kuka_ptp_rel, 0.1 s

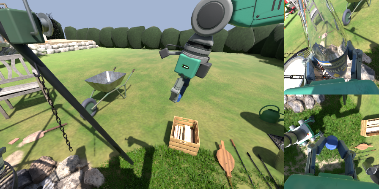R joints 141 27 60 103 -49 -68 11, 467 -111 390, 14 17 -98, 76 -65 0, 31. L joints 131 29 -30 129 -14 72 -7, 435 612 149, 81 44 -38, 40 -90 -18, 64. Torso joints 305. Base. Head 0 27. Camera 135 3 567, 89 0 -46, 0 -100 0

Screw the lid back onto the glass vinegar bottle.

R: PTP_REL {A1 1.11, A2 -0.06, A3 -0.99, A4 0.86, A5 0.09, A6 0.16, A7 3.92}
R: GRIP(21.4)
L: PTP_REL {A1 -0.08, A2 -1.31, A3 2.16, A4 0.18, A5 -1.08, A6 -0.46, A7 -0.33}
L: GRIP(54.0)
SET_torso({t1 1.1})
